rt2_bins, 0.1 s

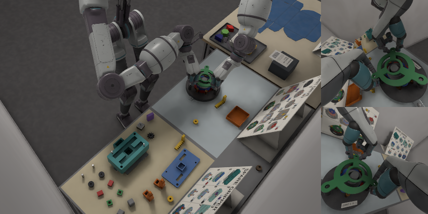R 496 7 945, 3 -2 -100, 91 -40 4, 9, tips 21 37 153, 24 77 155, 9 56 79. L 606 89 946, 0 -3 -100, -11 99 -3, 9, tips 21 -38 153, 23 -79 155, 9 -56 79. Base. Camera 1150 -829 2249, -40 38 -83, 66 75 3

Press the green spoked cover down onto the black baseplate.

0 128 128 128 128 128 128 255 128 128 128 128 128 128 128 128 128 128 128 128 128 128 128 255 128 128 128 128 128 128 128 128 128 128 128 128
